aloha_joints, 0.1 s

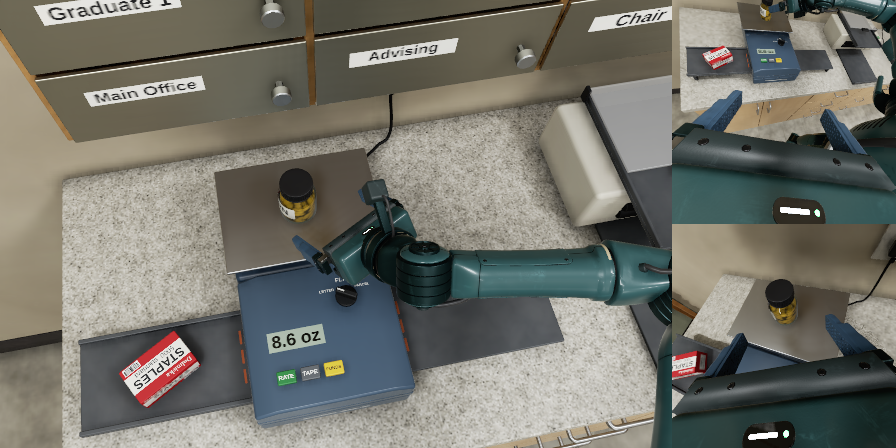R joints 97 77 -99 110 -137 58 66, 559 -432 228, 76 -26 -60, -30 -95 3, 109. L joints 69 37 -25 136 -83 89 26, 320 56 392, 25 -76 -60, -93 -37 8, 110. Torso joints 488. Camera 347 -107 999, 24 -37 -90, -83 -56 1
[1.207, 0.645, -0.430, 2.367, -1.456, 1.545, 0.448, 1.00, 1.687, 1.340, -1.734, 1.924, -2.397, 1.017, 1.147, 0.99, 0.488]

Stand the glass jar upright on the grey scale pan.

[1.207, 0.645, -0.431, 2.366, -1.457, 1.545, 0.448, 1.00, 1.709, 1.375, -1.712, 1.989, -2.372, 1.069, 1.135, 0.99, 0.488]
